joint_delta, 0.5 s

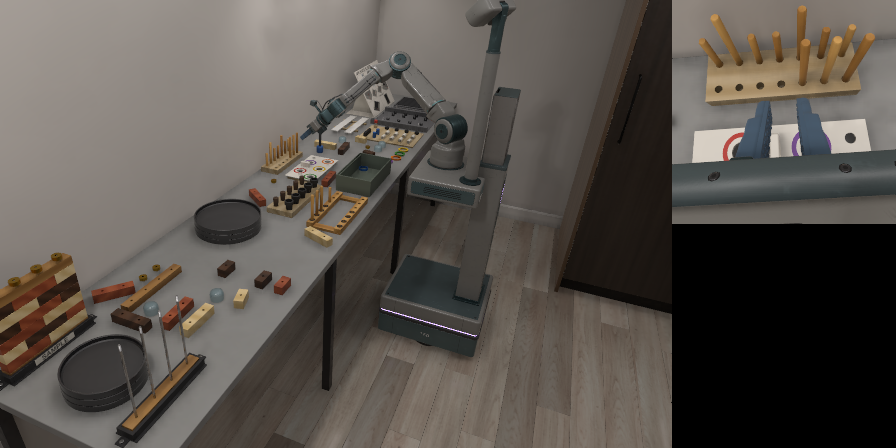R joints 29 53 61 104 -111 44 -88, 714 112 161, 71 0 -70, 0 -100 0, 22. Torso joints 520. Base. Camera -290 2146 980, 33 -80 -50, -92 -39 3

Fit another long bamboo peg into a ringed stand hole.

R526538475389558433358500 B500500500
